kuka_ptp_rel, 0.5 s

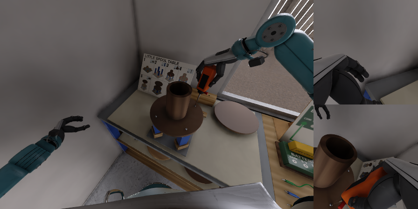R joints 72 59 -44 107 88 -80 -3, 481 -256 357, 1 1 -100, 69 72 1, 34, tips 25 21 124, 20 71 126, 3 69 125. L joints -19 56 -2 121 4 -31 118, 457 344 156, 58 -58 -57, -71 -71 0, 57, tips 15 -11 124, 21 -83 125, 4 -83 125. Torso joints 371. Base. Head -6 48. Camera 127 -8 625, 66 -7 -75, -10 -99 0

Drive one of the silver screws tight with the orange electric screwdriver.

R: PTP_REL {A1 7.52, A2 -15.53, A3 -6.25, A4 -14.48, A5 -14.47, A6 -1.49, A7 6.58}
R: GRIP(18.7)
R: SET_thumb({thumb_x -7.6, thumb_y -0.9, thumb_z 1.0})
R: SET_middle({middle_x 1.2, middle_y -0.8, middle_z -0.4})
L: PTP_REL {A1 -0.06, A2 0.00, A3 0.05, A4 0.08, A5 -0.02, A6 -0.04, A7 0.01}
